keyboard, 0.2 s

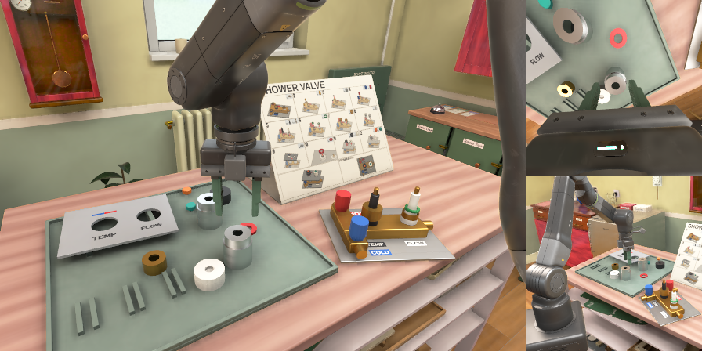R -38 307 479, 0 100 0, 100 0 1, 52. Base. Camera 418, 1 45 89, 100 -3 0

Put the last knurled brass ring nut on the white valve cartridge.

> a45 f8 s13 q8
